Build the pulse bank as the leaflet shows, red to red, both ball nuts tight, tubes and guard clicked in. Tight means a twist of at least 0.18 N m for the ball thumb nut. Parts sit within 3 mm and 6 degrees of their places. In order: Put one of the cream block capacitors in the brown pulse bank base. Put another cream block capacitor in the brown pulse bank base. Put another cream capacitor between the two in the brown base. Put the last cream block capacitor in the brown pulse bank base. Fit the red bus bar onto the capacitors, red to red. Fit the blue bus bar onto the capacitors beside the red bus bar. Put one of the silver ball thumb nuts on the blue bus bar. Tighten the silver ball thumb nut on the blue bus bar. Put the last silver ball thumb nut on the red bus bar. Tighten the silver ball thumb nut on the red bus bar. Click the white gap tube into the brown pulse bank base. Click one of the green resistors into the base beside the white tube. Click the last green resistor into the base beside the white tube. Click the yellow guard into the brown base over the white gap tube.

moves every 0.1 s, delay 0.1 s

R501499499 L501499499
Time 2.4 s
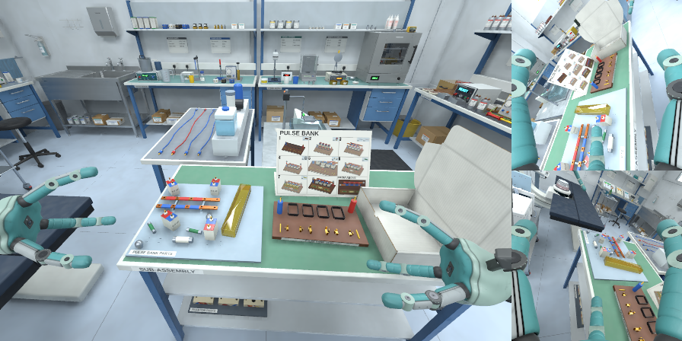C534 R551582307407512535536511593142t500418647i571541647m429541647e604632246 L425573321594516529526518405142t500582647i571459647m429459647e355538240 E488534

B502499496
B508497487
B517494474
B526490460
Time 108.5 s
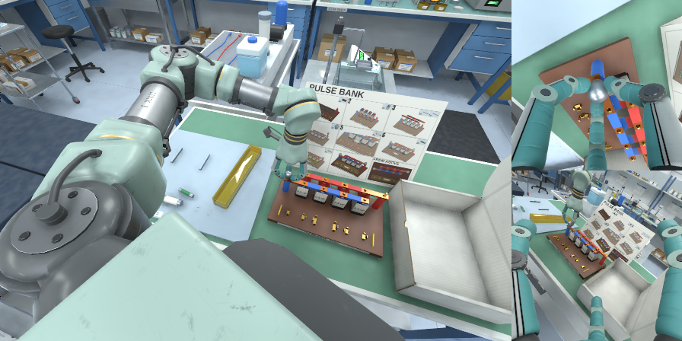C551 R590578239467512594594511531142t500418647i571541647m429541647e575627159 L522634354500600499532501595020t500518647i514491646m483491646e454558362 E539551

L500498498500567499500
L499498498500567499500
L499498498500567500500
L499498498500567500500
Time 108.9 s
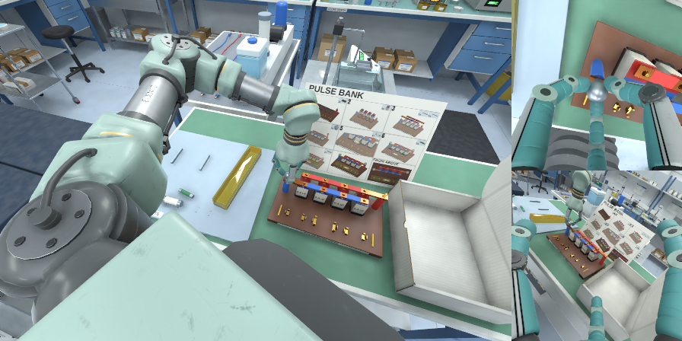C551 R590579239467512594594511531142t500418647i571541647m429541647e574627158 L522635354500600499592500540020t500518647i515491646m484490646e455554362 E539551

L499498498500567500500
L499498498500567500500
L498498498500567500500
L498498498500567500500
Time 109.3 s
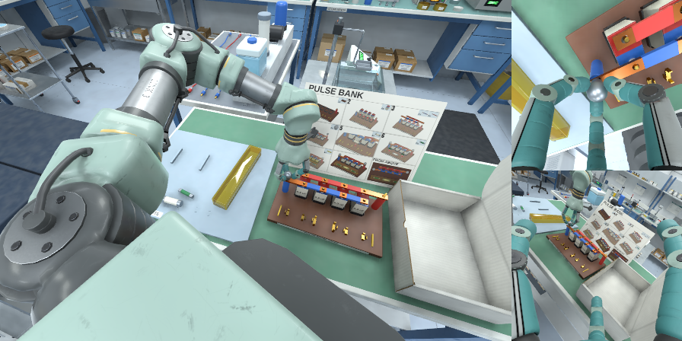C551 R590579239467512594594511531142t500418647i571541647m429541647e574627159 L522635354500600500591500459020t500518647i515491646m484490646e457550362 E539551

L498498498500567500500
L498498498500567500500e509486498
L497498498500567500500
L497499499500567500500
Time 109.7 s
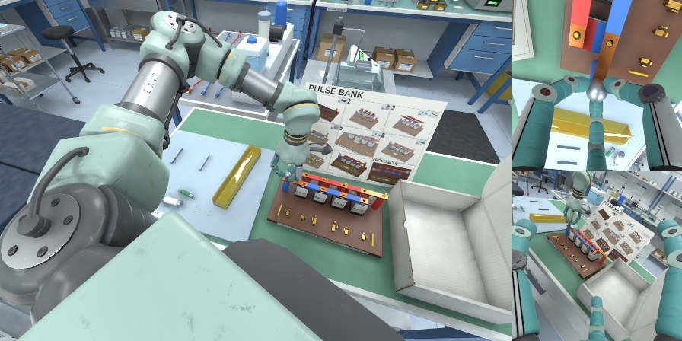C551 R590578239467512594594511531142t500418647i571541647m429541647e574627159 L522634354500600500530500405020t500518647i515491646m484490646e459545361 E539551

L497498499500567500500
L498498499500567500500t500485493i483511490m517513490
L498498500500563500500
L498498500500544500500
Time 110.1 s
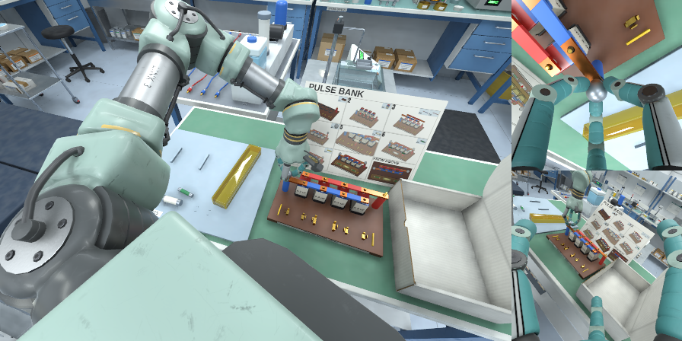C551 R590578239467512594594511531142t500418647i571541647m429541647e575627159 L522634354500600499450500414020t500518647i515491646m484490646e460540361 E539551

hold
hold
hold
hold
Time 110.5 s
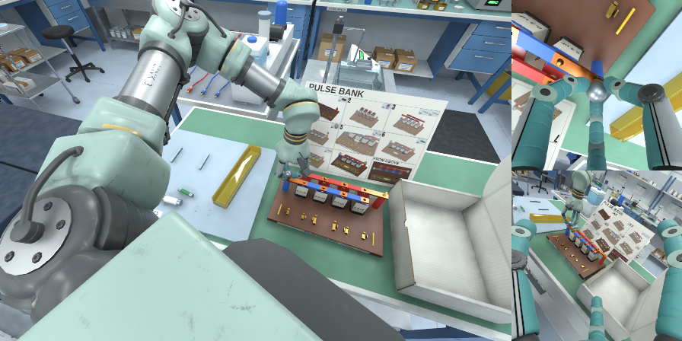C551 R590578239467512594594511531142t500418647i571541647m429541647e575627159 L522634354500600499427500431020t500518647i515491646m484490647e461539361 E539551

L498498500500498500500t500492497i491506496m509507496
L498498500500493500500t500499500i499500500m501500500
L498498500500474500500t500501500i501499500m499499500
L498499500500453500500t500503500i502499500m498499500
L498499500500439501500t500504499i502498499m496499499
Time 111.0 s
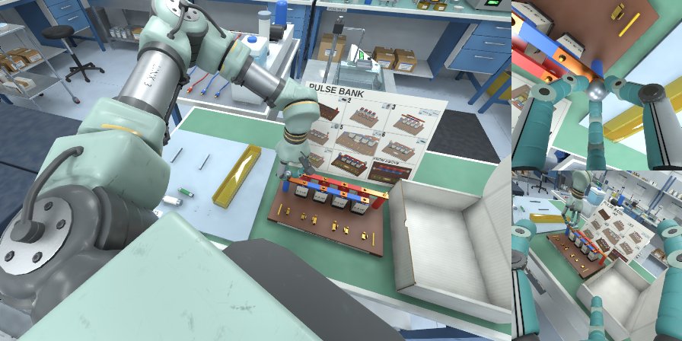C551 R590578239467512594594511531142t500418647i571541647m429541647e575627159 L522633354500600499441500419024t500519647i517490647m483488647e461539361 E539551

L499499500500434501500t500506499i504497499m495498499
L499499499500434500500m497499499
L499499499501434500500m498500500
L499499499501434500500
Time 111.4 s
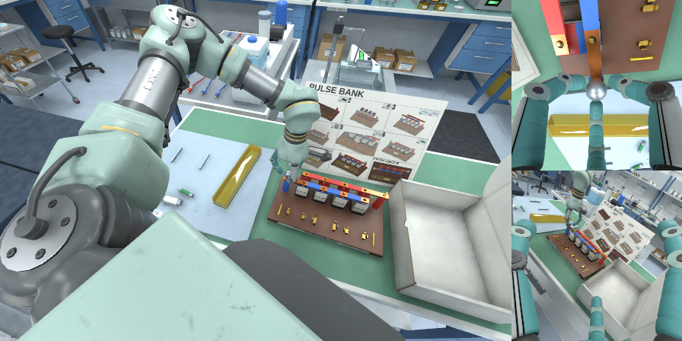C551 R590578239467512594594511531142t500418647i571541647m429541647e575627159 L522634354500600499518499402034t500525646i521488646m478487646e460543361 E539551

L499499499500433500500e498509501
L499499499500433500500
L499499500500433500500
L499499500500434500500
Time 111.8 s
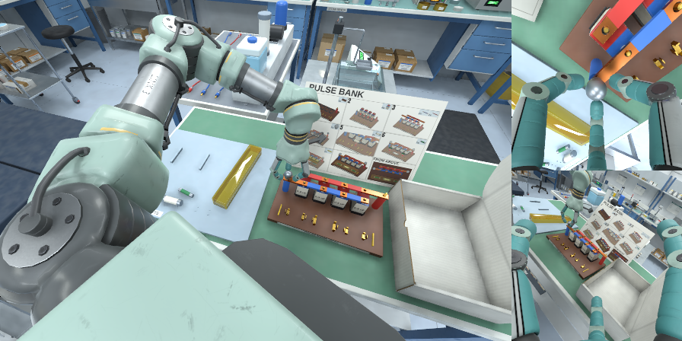C551 R590578239467512594594511531142t500418647i571541647m429541647e575627159 L522634354500600499585500447035t500526646i522487646m478487646e458546362 E539551

L499499500500434500500
L499499499500433500500
L499499499501433500500
L499499499501433500500
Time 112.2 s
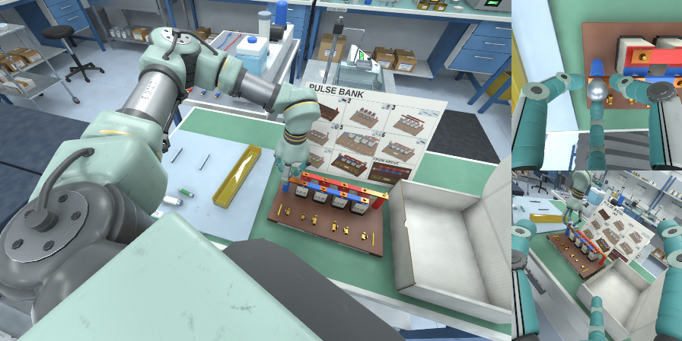C551 R590578239467512594594511531142t500418647i571541647m429541647e575627159 L522634354500600499596500527035t500526646i522487646m478487646e456551362 E539551

L499499499500434500500
L499499499500434500500
L499499499500434500500t500496500i497502500m503502500e498510500
Re501500500 L499499499500433500500m504502500
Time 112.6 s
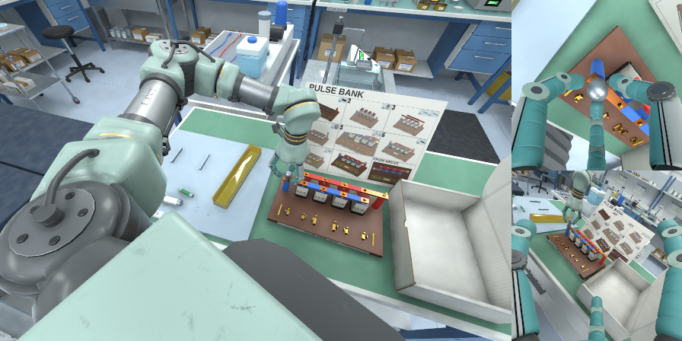C551 R590578239467512594594511531142t500418647i571541647m429541647e575627159 L522634354500600499545501589035t500525646i522487646m478487646e454556362 E539551

L499499499500433500500t500496500i497502500
L500497500500433500500t500496500i497502500m504502500
L499499500500441500500t500496500i497502500m504502500
L499500499500480500500t500501500i497502500m504502500
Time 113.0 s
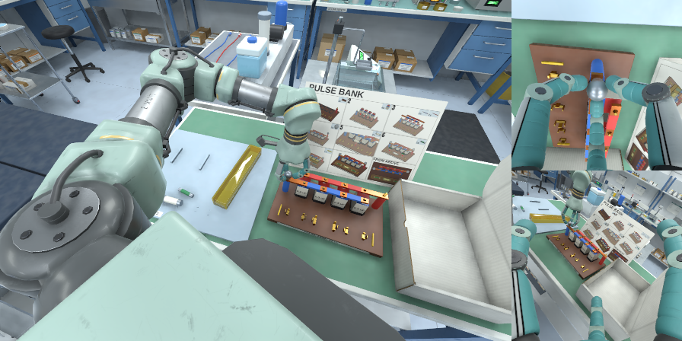C551 R590578239467512594594511531142t500418647i571541647m429541647e575627159 L522634354500600499465500594026t500521647i518489646m482490646e454560362 E539551

L499499499500524500500t500501500i496502500m499500500
L499499499500555500500i496502500
L499499499500565500500t500494498i495503497m507504497
L499499500500567500500t500488495i489508493m514508493
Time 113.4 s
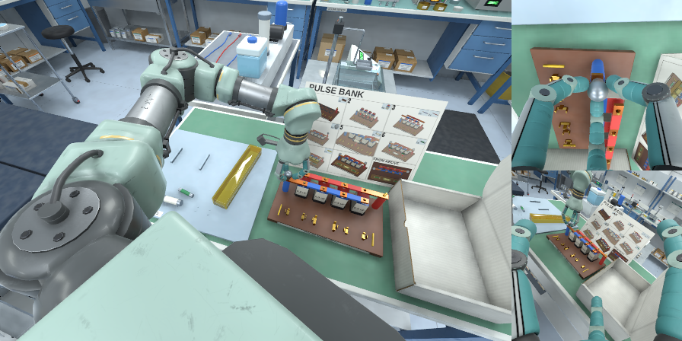C551 R590578239467512594594511531142t500418647i571541647m429541647e575627159 L522634354500600499491501600025t500522647i515490647m482490647e454560362 E539551

L499499500500567500500t500484493i484511489m519511489
L499498500500567500500t500487495i487509493m515509492
L500498499500567499500t500487494i486510492m517510491
L500498499500567499500t500486494
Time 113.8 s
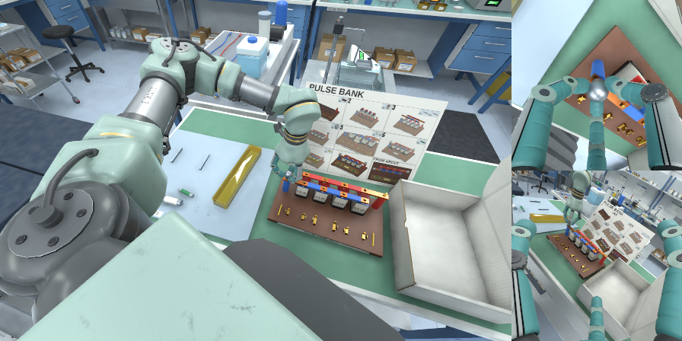C551 R590578239467512594594511531142t500418647i571541647m429541647e575627159 L522634354499600499567501574021t500519646i514490646m484491646e455555362 E539551

L499498499500567500500i485510491
L499498499500567500500
L499498498500567500500e508484499
Re501500501 L499498498500567500500t500490496i491507495m512508494
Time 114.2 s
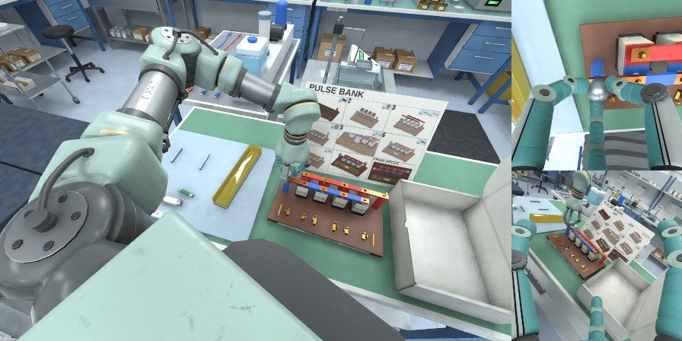C551 R590578239467512594594511531142t500418647i571541647m429541647e575627159 L522634354500600500600500500021t500519646i514490646m484490646e456551362 E539551

L499498498500567500500i490508494
L499498498500567500500t500488495i488509493m514509493
L499499498500567500500t500486494i485510491m516510491
L499498498500567500500t500486493m517511490
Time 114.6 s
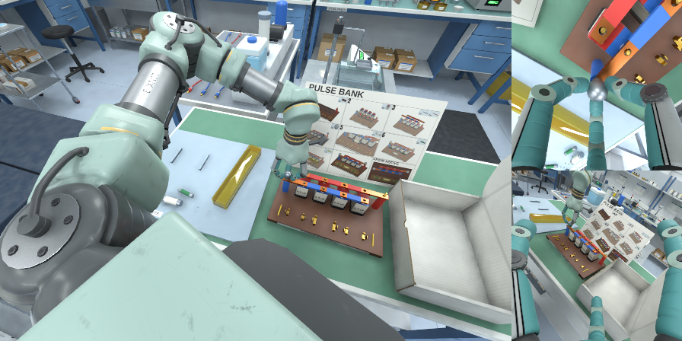C551 R590578239467512594594511531142t500418647i571541647m429541647e575627159 L522634354500600500567500426021t500519646i515490646m484490646e458545361 E539551

L498498498500567500500i484510491
L498499498499567500500
L498498498500567500500
L498498498500567500500
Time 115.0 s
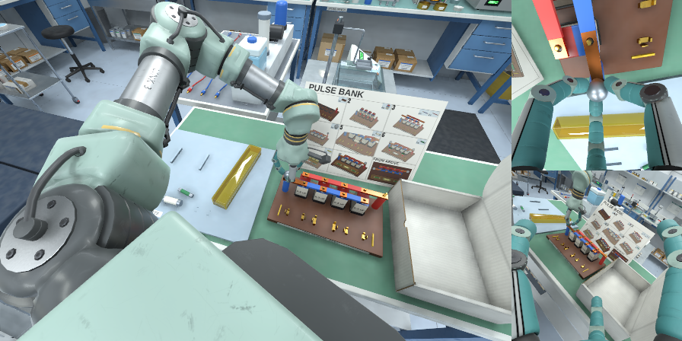C551 R590578239467512594594511531142t500418647i571541647m429541647e574627159 L522634354500600500489500401021t500518646i514490646m485490646e460542361 E539551

L498498499500563500500
L498498499500544500500
L498498499500522500500
hold
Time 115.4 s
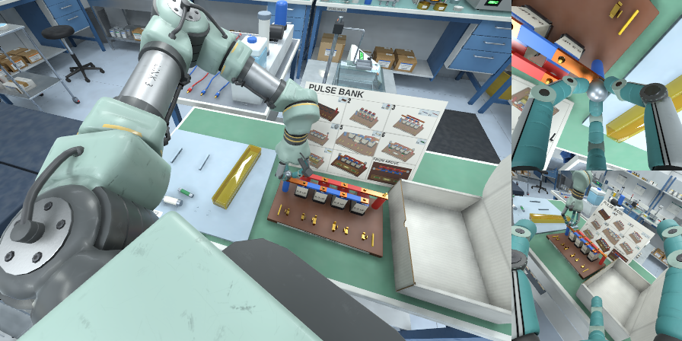C551 R590578239467512594594511531142t500418647i571541647m429541647e575627159 L522634354500600500429500430020t500518646i514490646m484490646e461539361 E539551

hold
hold
L498498499500498501500t500493497i492505496m509506496
L498498499500493501500t500499500i499500500m501500500
L498498499500474500500t500502500i501499500m499499500
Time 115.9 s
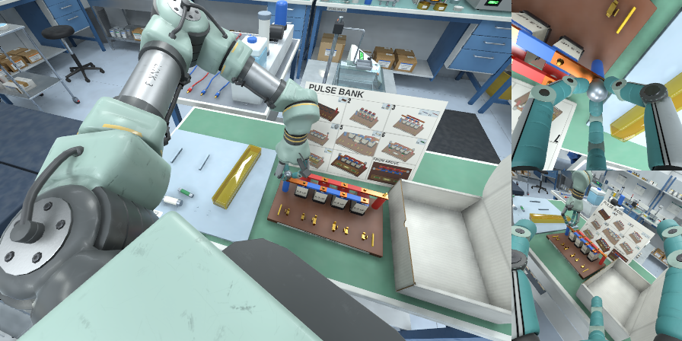C551 R590578239467512594594511531142t500418647i571541647m429541647e575627159 L522634354500600500427500431021t500519646i514489646m484490646e462539360 E539551

L498499499500453500500t500503500i502499500m498499500
L498499499500438500500t500504499i503498499m497500499
L498499500500434500500m497500499
L499499500500433500500t500502500
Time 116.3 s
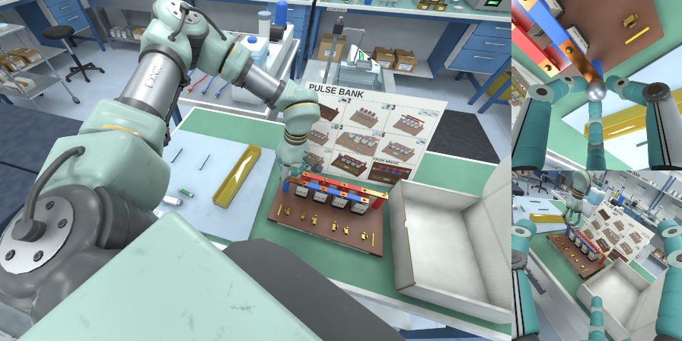C551 R590578239467512594594511531142t500418647i571541647m429541647e575627159 L522634354500600500467499406027t500522646i517488646m482488647e461541361 E539551

L499499500500434500500
L499499499500433500500i502500500m499499500
L499499499500434500500t500501501i502500501m499500501
L499499499500433500500
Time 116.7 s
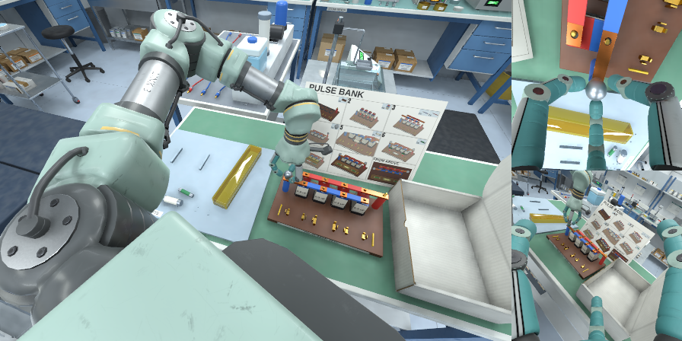C551 R590578239467512594594511531142t500418647i571541647m429541647e575627159 L522634354500600499547500412031t500524646i519487646m480487646e459545362 E539551

L499499500501434500500t500501500i502500500m499500500e496510501
L499499500501433500500i501501500
L499499499501434500500
L499499499500433500500
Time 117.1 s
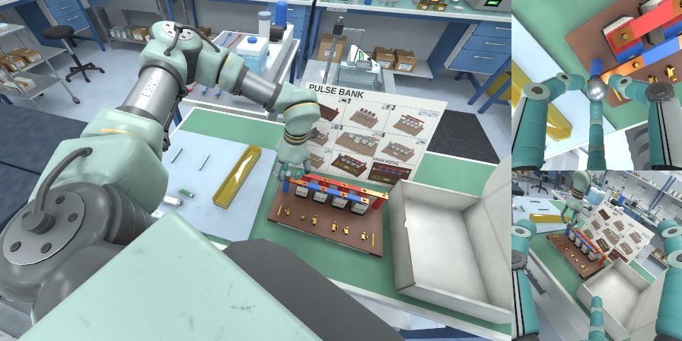C551 R590578239467512594594511531142t500418647i571541647m429541647e575627159 L522634354500600500597500475034t500525646i521487646m479487646e457549362 E539551

L499499499500434500500e498511500
L499499500500433500500
L499499499500434500500
L499498499500433500500
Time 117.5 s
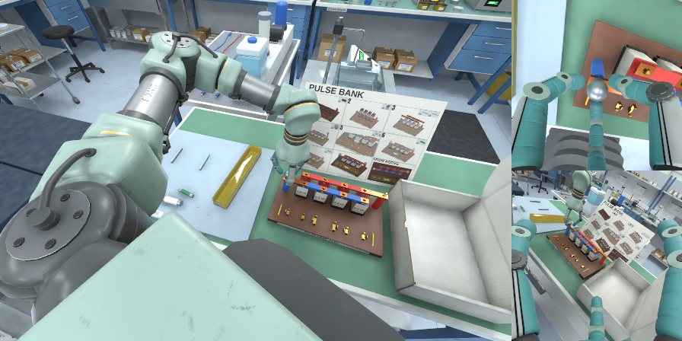C551 R590578239467512594594511531142t500418647i571541647m429541647e575627159 L522634354500600499584501555034t500525646i521488646m479487646e456553362 E539551

L499499499500434500500t500496500i497502500m503502500
L499499499500433500500i496502500m503503500
L499499499500434500500t500496500i496502500m503503500
L499499500500434500500t500496500i496502500m504502500e500512499
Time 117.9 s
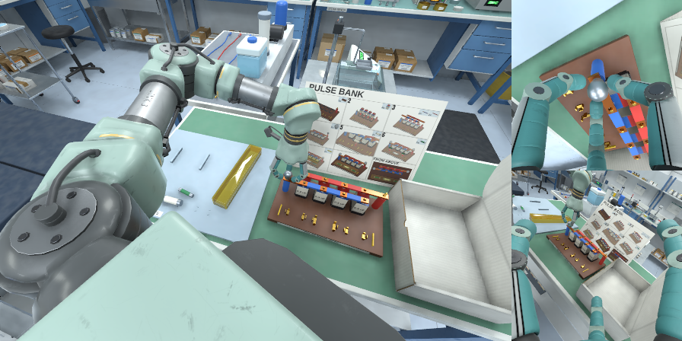C551 R590578239467512594594511531142t500418647i571541647m429541647e575627159 L522634354500600499516501599029t500522646i520489646m480488646e454558362 E539551

L499499499500441500500t500496500i496502500m504502500
L499499499500479500500t500501500i496502500m504502500
L499499499500523500500t500498499i497502499m502503499
L499499500500555500500t500492496i492505495m509507495
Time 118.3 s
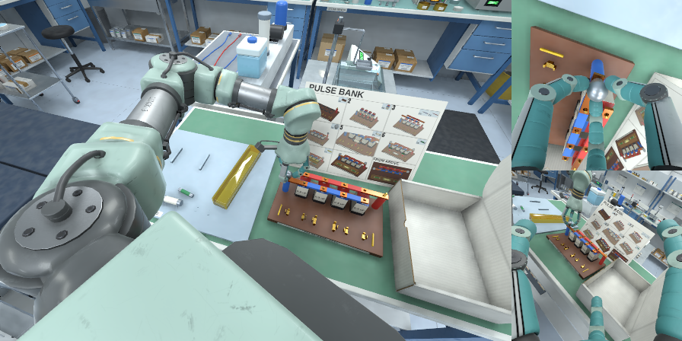C551 R590578239467512594594511531142t500418647i571541647m429541647e575627159 L522634354500600499451501587024t500520647i516491647m483489647e453562362 E539551

L499499500500565500500t500486494i486509492m516509491
L499499500500567500500t500485493i485510490m518510489
L499498499500567500500i485510491m517510490
L499498499500567499500t500488495i488508493m514508492
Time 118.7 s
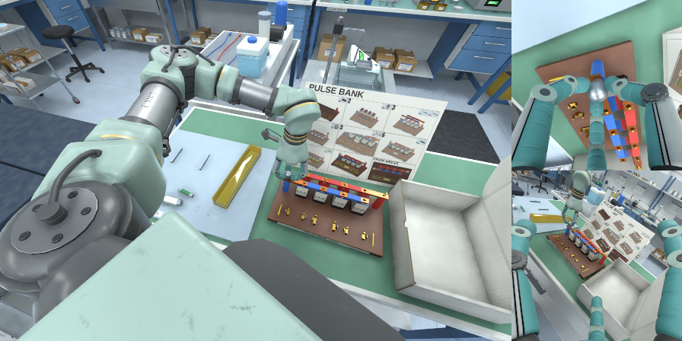C551 R590578239467512594594511531142t500418647i571541647m429541647e575627159 L522634354500600499522501598021t500519646i514491646m484491646e454558362 E539551

Re501500501 L499498499500567499500t500487494i487509492m516509491e506484500
L500498499500567499500t500486494i486509492m516510491
L500498499500567500500t500488495i488508494m514509493
L499498498500567500500t500490496i491507495m511507494
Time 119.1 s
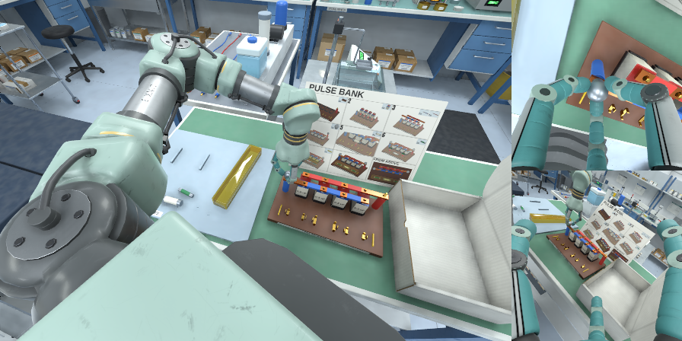C551 R590578239467512594594511531142t500418647i571541647m429541647e575627159 L522634354500600499587500549020t500519646i514491646m484490646e456552362 E539551

L499498498500567500500t500489495i489508494m513508493
L499498498500567500500t500487494i487509492m514509492
L499498498500567500500t500485493i485509491m516510491
L499498498500567500500
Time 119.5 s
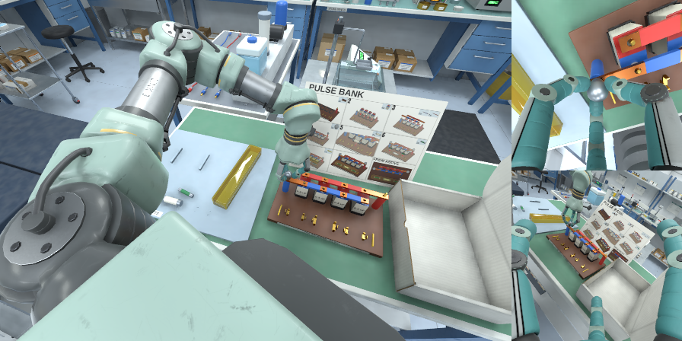C551 R590578239467512594594511531142t500418647i571541647m429541647e575627159 L522634354500600500595500469021t500519646i515492646m484490646e457548362 E539551

L498498498500567500500m515511491
L498498498500567500500t500486494
L498498498500567500500
L498498498499567500500
